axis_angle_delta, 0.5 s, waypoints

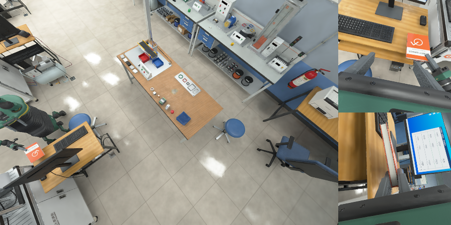R 645 64 841, 84 52 -18, 15 10 98, 16. L 495 267 1056, 66 0 -75, 1 -100 0, 99. Base. Camera 1774 1424 2434, -24 24 -94, 62 78 4

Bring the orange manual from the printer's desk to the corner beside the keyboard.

right position: 1.3 0.8 -4.9; rotation: 0.70 -0.70 0.12 0.6; gripper: 2.8
left position: -0.1 0.0 0.0; rotation: 0.90 -0.37 -0.23 0.1
base: 0.0 0.0 0.0
